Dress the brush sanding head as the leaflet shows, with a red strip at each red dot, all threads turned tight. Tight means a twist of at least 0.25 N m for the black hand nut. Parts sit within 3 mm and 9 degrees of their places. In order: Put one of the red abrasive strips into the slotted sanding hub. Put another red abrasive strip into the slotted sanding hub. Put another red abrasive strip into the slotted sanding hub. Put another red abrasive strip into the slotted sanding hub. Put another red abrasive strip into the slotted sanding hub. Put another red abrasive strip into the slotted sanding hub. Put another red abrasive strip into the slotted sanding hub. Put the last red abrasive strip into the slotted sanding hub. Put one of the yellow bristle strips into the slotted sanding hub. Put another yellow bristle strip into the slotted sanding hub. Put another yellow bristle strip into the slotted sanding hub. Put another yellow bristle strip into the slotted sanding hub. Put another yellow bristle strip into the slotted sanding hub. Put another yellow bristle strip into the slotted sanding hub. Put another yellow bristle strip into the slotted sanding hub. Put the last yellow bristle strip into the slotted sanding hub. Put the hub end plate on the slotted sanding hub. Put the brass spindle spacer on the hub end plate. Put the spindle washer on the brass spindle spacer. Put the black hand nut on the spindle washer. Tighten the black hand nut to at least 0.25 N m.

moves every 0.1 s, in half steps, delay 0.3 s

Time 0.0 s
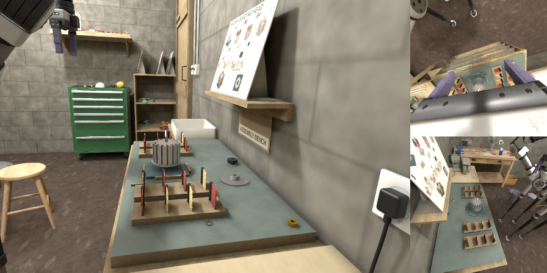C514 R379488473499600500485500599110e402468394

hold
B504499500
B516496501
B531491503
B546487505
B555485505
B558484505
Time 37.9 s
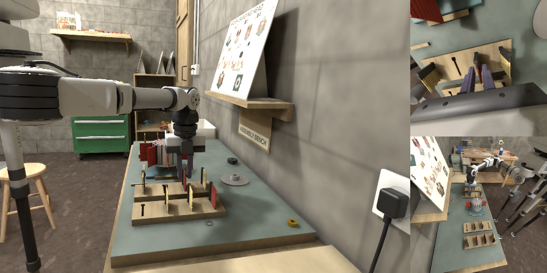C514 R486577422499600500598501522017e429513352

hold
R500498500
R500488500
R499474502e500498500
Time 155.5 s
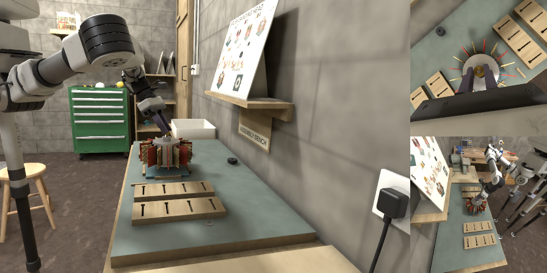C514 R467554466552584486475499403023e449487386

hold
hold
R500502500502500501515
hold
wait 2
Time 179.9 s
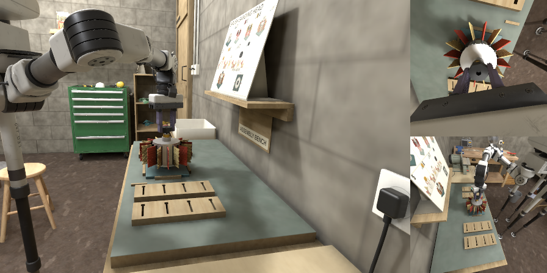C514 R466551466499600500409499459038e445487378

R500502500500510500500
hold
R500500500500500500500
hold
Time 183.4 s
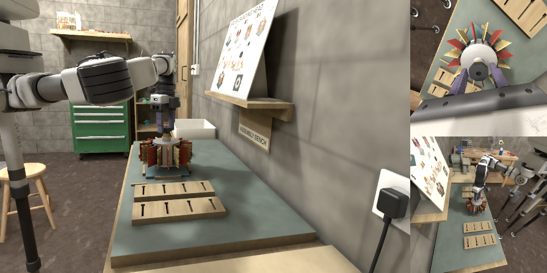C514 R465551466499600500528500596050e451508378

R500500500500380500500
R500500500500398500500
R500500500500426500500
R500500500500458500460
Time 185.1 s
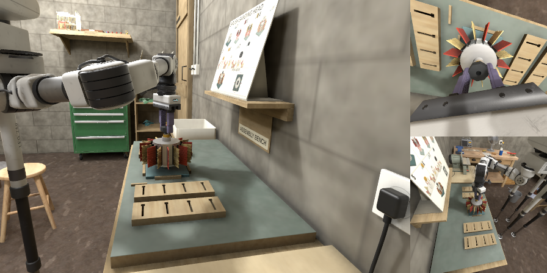C514 R466551466499600500452499588038e450506378

R498500499499628502500
R500500500499628502500
R500500500500628500500
R500500500500628500500
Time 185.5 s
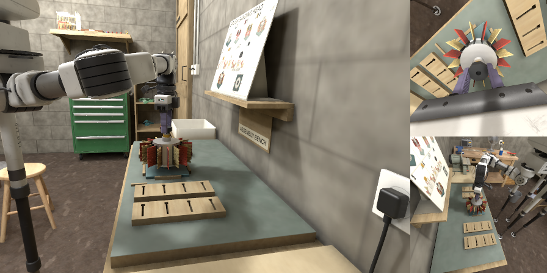C514 R466551466499600500536500593038e449501377

R500500500499628502500
R500500500499628502500
R500500500500628500500
R500500500500628500500e492472504
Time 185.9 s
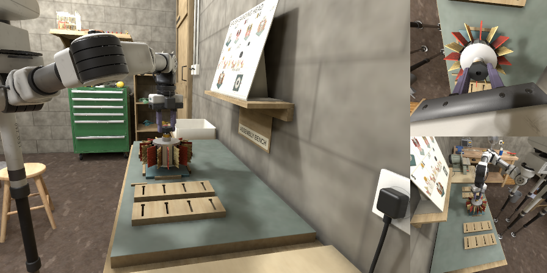C514 R466552466499600500595501531038e447494377

R500500500500630500500e499494502
R500500500500630500500
R500500500500628500500e503506499
R500500500500628500500
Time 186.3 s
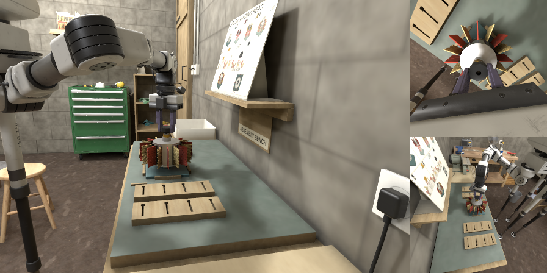C514 R466552466499600500584500445038e446488378

R500500500502628501500e503512499
R500500500500628500500e500502500
R500500500500628500500e498498499
R500500500500628500500e500500500
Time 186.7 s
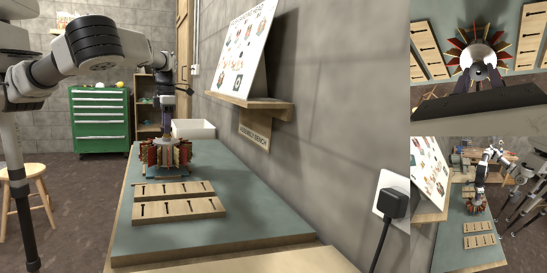C514 R466552466499600500510500400038e446488378

R500500500500626500500
R501502498500622500500
R501502498500604500500
R501500498500574500500e493480502
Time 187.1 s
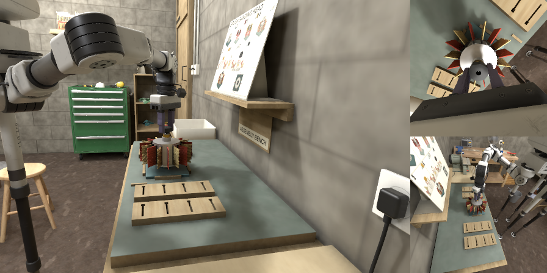C514 R466552466499600500429499429038e445488378

R499500497500544500500
hold
hold
R501500498500500500500
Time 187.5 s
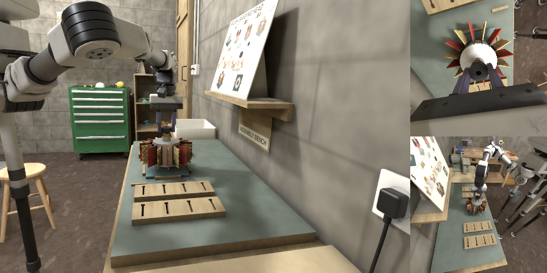C514 R466552467499600500401499485038e444483379

hold
R499500497500500500512
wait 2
R500500500
R502500501500496500500
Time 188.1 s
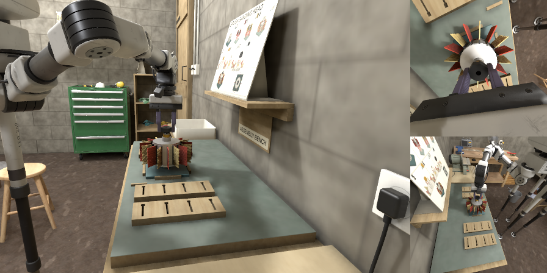C514 R466552467499600500400499491038e444482379

R502500501500484500500
R500500500500464500500
R500500500500432500500
R499500502500402500500
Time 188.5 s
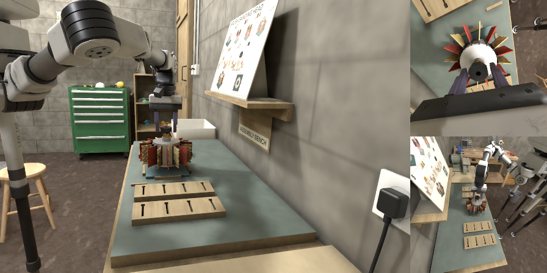C514 R466552466499600500401499489050e444483379

R500500500500384500500e513544492
R500500500500376500500
R500500500500374500500
R499500502500374500500
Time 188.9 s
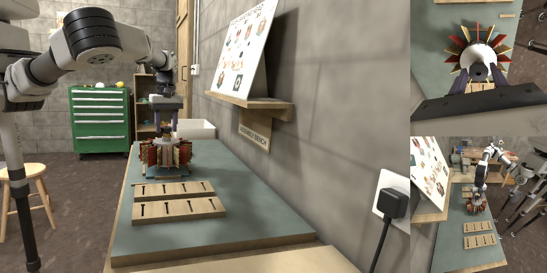C514 R466552466499600500419499441050e446488378

R499500502500374500500
R500502500500372500500e509540497
R500500500500372500500
R500500500500374500500
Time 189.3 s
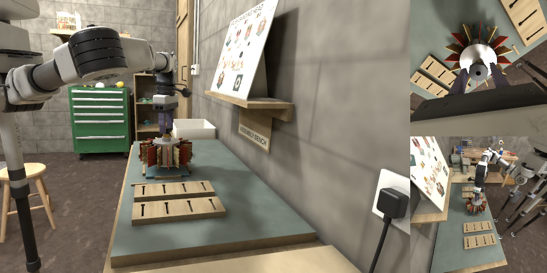C514 R465552466499600500494500400050e448496378

R500500500500374500500
R500500500502374501500
R500500500502374501500e506532502
R500500500500374500500
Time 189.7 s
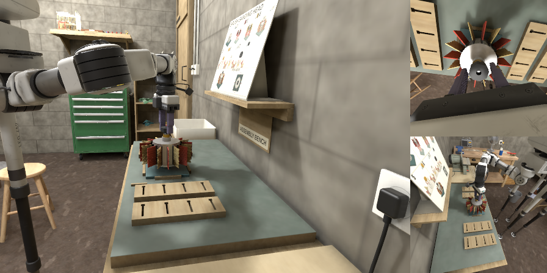C514 R466552466499600500573500432050e449503378

R500500500501372498500e500502500
R500500500500372500500
R500500500500374500500
R499500502500374500500
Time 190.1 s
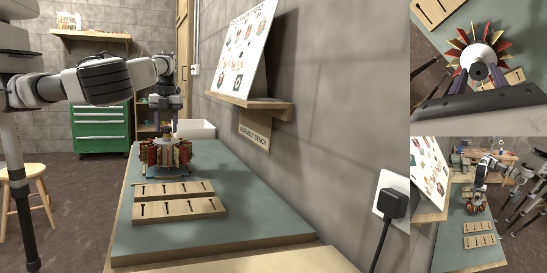C514 R465552466499600500599501513050e450507378

R500502500500374500500e497486497
R500500500500372500500
R501500498500372500500
R500500500500374500500e502510501
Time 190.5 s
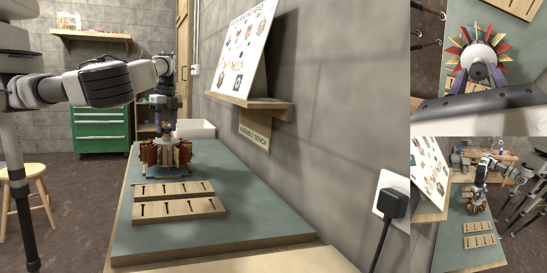C514 R465552466499600500553500585050e450508378

R500502500500378500500e497484497
R500500500500386500500
R500498500500412500500
R500500500500442500460
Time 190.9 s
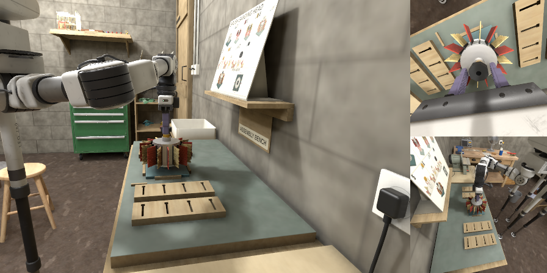C514 R466552466499600500469500595050e450507378

R500500500500472500460
R500500500500490500460
hold
R500500500500500500461
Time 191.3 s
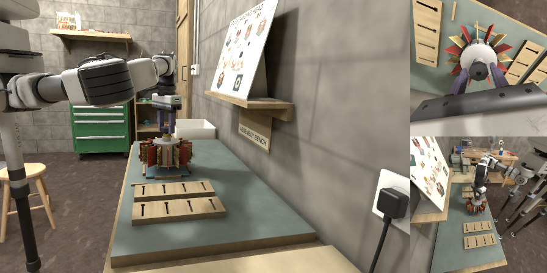C514 R465552466498600500424499565050e450507378

hold
R500500500500502500500
R500500500500516500500
R500500500500536500500
R500500500500570500500
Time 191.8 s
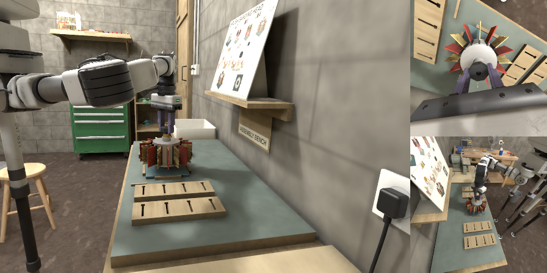C514 R465552466498600500423499563038e450507378

R500500500500598500500
R500500500500616500500
R500500500500624500500
R500500500500626500500
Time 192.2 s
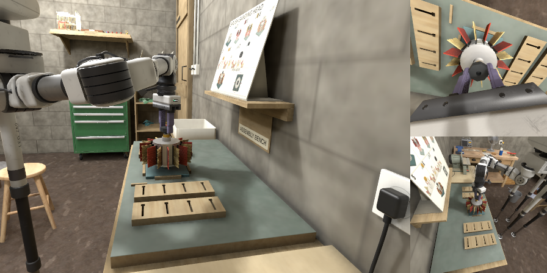C514 R465552466498600500448499586038e450505378

R500500500500628500500
R500502500500628500500
R500502500500628500500
R500502500500626500500
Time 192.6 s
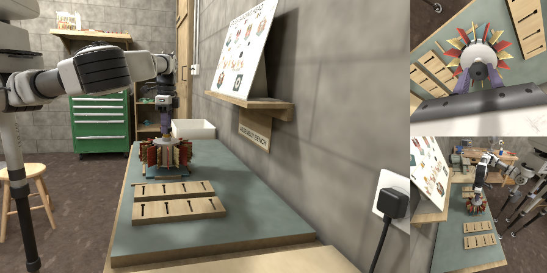C514 R465552466499600500530500595038e448499377

R500502500499626502500e488456504
R500502500499628502500
R500502500500628500500e493478502
R501502498499628502500e498496499
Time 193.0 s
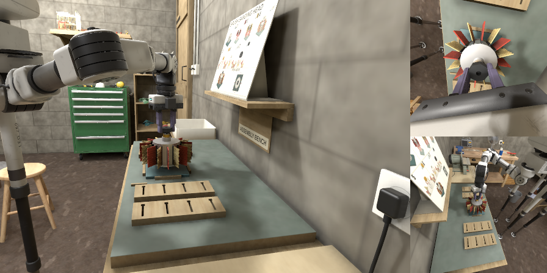C514 R466552466499600500593501537038e447491378

R498502499499626502500e500500500
R498502499500628500500e502504501
R498502499499628502500
R498502499499628502500e503508499
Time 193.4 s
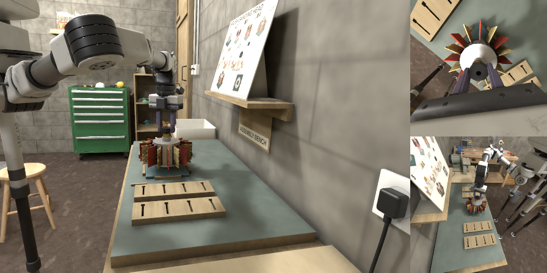C514 R466552466499600500587501452038e445488378

R498502499500626500500e500502500
R498502499499626502500e502504501
R498502499499628502500e502502501
R498502499500628500500e500498500
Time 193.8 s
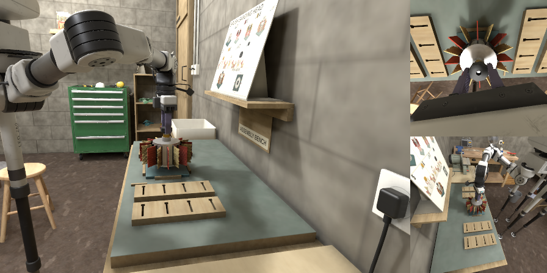C514 R466552466500600500518500402038e446488378

R498502499500626500500e503508499
R498502499500622500500
R498502499500614500500
R498502499500588500500e493478502
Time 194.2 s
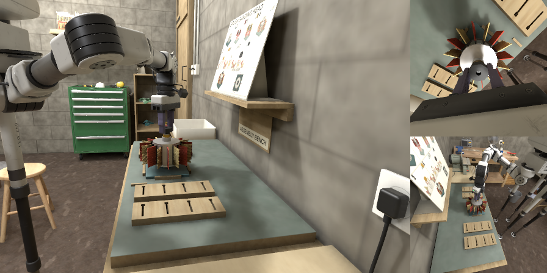C514 R466552466499600500436499424038e446488378

R500502500500560500500
R500502500500530500500
hold
hold
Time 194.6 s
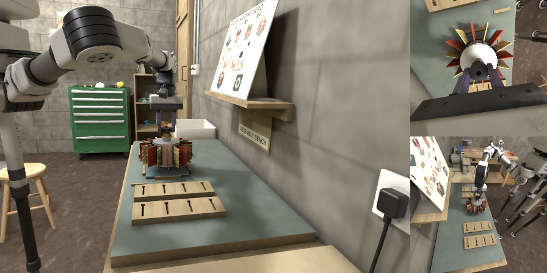C514 R466552466499600500401499483038e445484379

R500500500500500500512
hold
hold
hold
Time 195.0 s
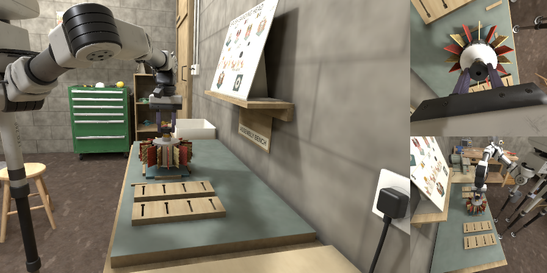C514 R466552466499600500400499492038e444484379

R500500500500496500500
R500500500500482500500
R500500500500464500500
R500500500500432500500
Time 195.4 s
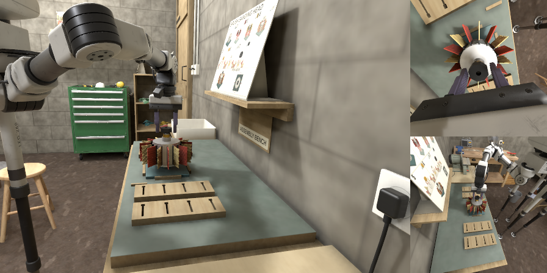C514 R466552466499600500400499492050e444484379

R500500500500404500500
R500500500502384501500e511542493
R500500500500376500500
R500500500500374500500
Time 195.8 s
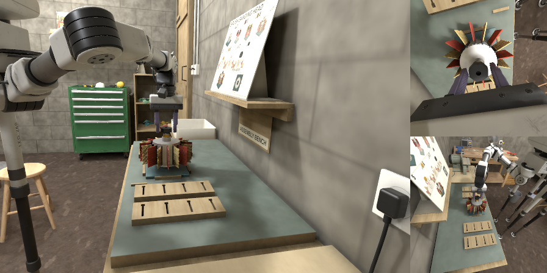C514 R466552466499600500409499459050e446488378

R499500502500374500500
R499500502500374500500e511538499
R500502500501372498500
R500502500500372500500
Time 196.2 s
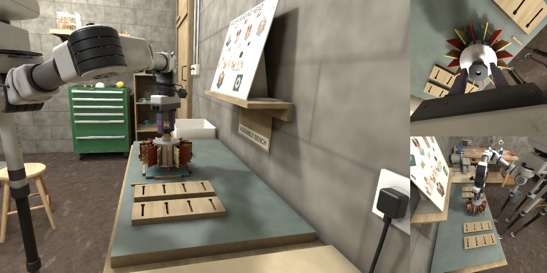C514 R465552466499600500471499404050e448495377

R500500500500374500500
R500500500500374500500e508534503
R500500500500374500500
R500500500500372500500
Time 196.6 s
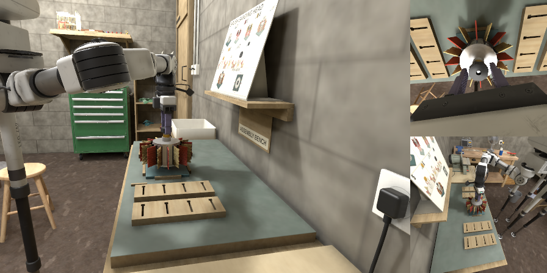C514 R465552466499600500555500417050e449502377

R500500500500372500500
R500500500500374500500e499498497
R500500500500374500500
R500500500500374500500
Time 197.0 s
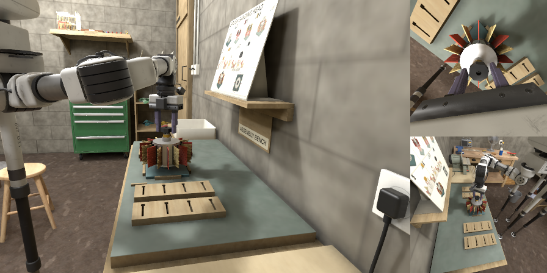C514 R465552466499600500599501490050e450508378

R500500500502372501500e501508503
R502500501500374500500e498486499
R500500500500374500500
R500500500500374500500
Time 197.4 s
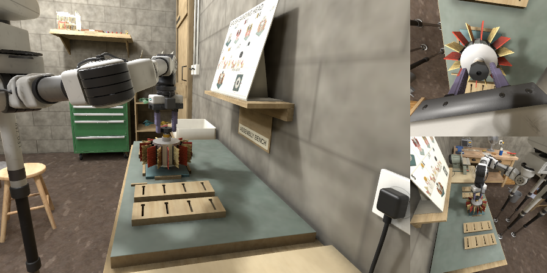C514 R465552466499600500571501570050e450508378

R500500500500374500500e500500500
R500500500500378500500e497484497
R500500500500386500500
R500500500500412500500
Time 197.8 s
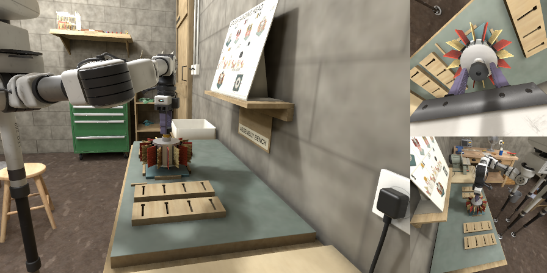C514 R465552466499600500492500600050e450508378

R500500500500442500460
R500500500500470500460
R500500500500488500460
R500500500500498500460
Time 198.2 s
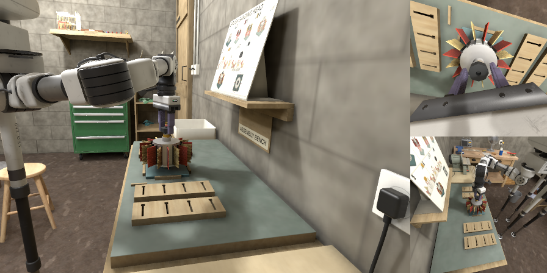C514 R466552466499600500429499571050e451508378

R500500500500502500490
R500500500500502500490
R500500500500504500490
R500500500500516500500
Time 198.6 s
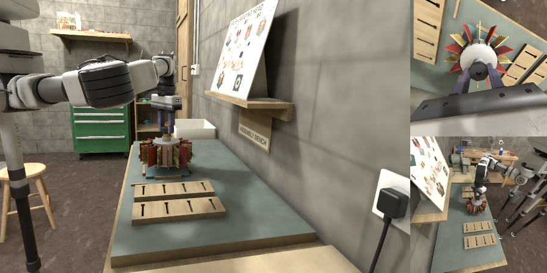C514 R466552466499600500423499564038e451508378

R500500500500536500500
R500500500500568500500
R500500500500596500500
R500500500500616500500
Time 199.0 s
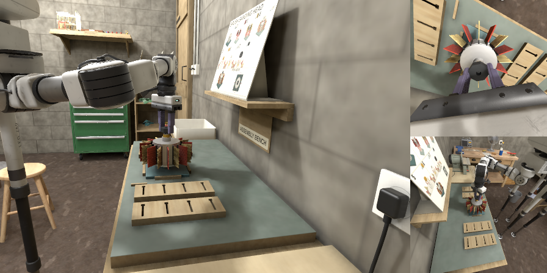C514 R466552466499600500428499570038e450507378

R500500500500624500500
R500500500500626500500
R500500500500626500500
R500500500500626500500
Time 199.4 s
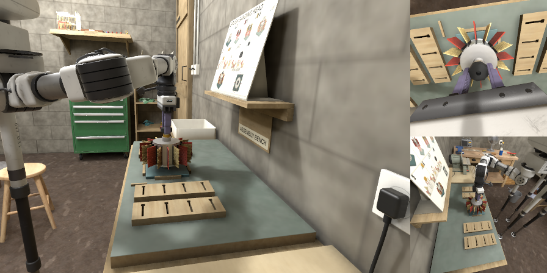C514 R466552466499600500488500599038e449503377

R500502500500628500500
R500502500500628500500
R500502500499626502500
R500502500499626502500e488456504
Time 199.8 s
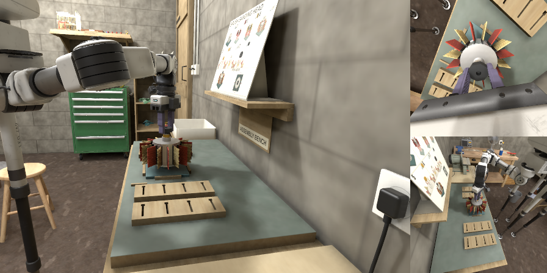C514 R466552466499600500568500573038e448496377

R500502500500626500500
R500502500500628500500e496488501
R500502500499628502500
R500502500500626500500e503510497
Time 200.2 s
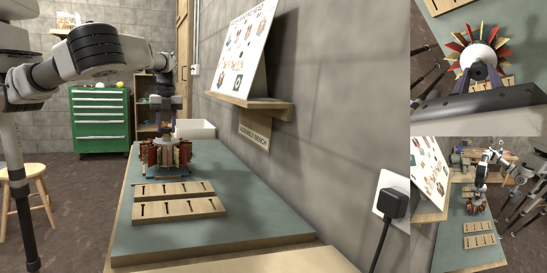C514 R466552466499600500600501493038e445488378

R500502500500626500500e503504499
R500502500500626500500e503506499
R500502500500628500500e501504498
R500502500500628500500
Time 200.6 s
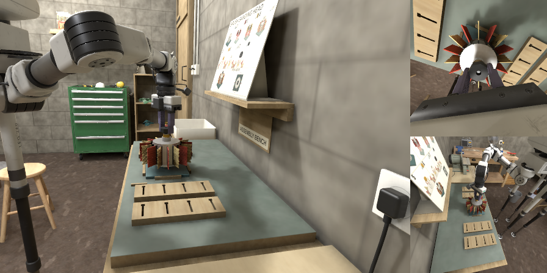C514 R466552466499600500559500419038e446488378

R500502500500626500500e501502498
R500502500500626500500e500500500
R500502500500626500500e503508499
R500502500500624500500e501504498
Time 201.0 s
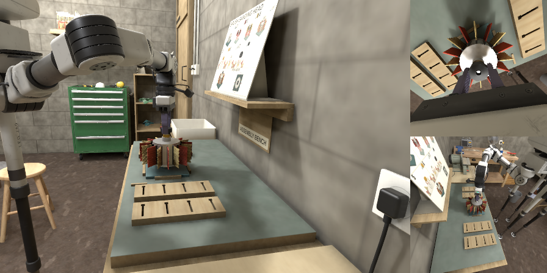C514 R466552466499600500475500403038e445487378

R500502500500614500500
R500502500500588500500
R500502500500558500500
R500502500500528500500
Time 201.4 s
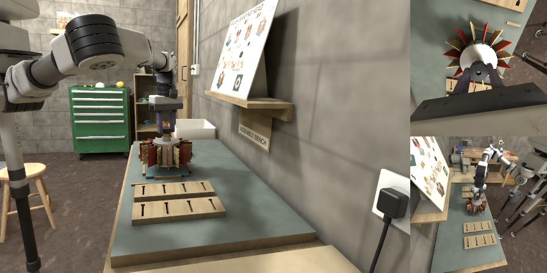C514 R466552466499600500410499456038e445488378

R500500500500510500500
hold
hold
R500500500500500500512
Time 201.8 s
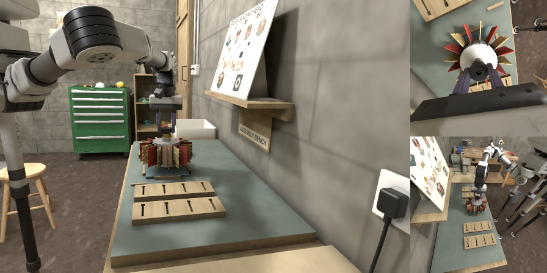C514 R466552466499600500400499490038e445485379

hold
hold
hold
R500500500500496500500
R500500500500486500500
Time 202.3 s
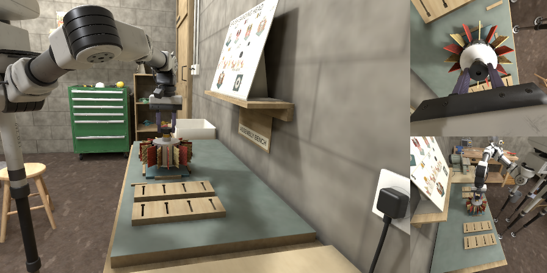C514 R466552466499600500400499491050e445485379

R500500500500468500500
R500500500500438500500e508526494
R500500500500412500500
R500502500500394500500
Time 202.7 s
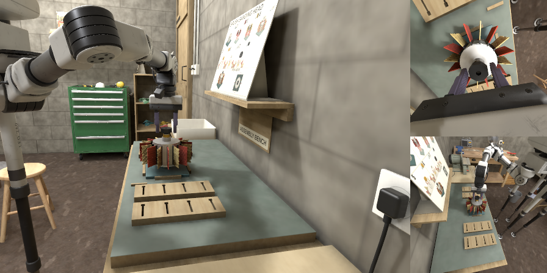C514 R466552466499600500401499485050e445486379

R500500500500386500500
R500500500500382500500e511540497
R500500500500380500500
R499500502500380500500
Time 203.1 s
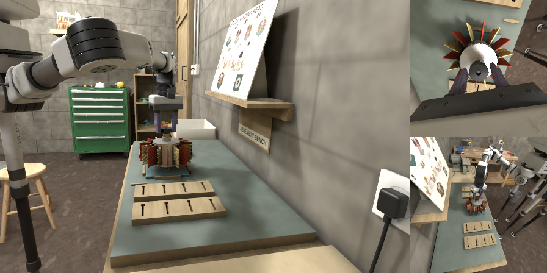C514 R466552466499600500429499430050e447492378

R500500500500380500500
R500500500500382500500
R500500500500382500500e507534498
R499500502500380500500
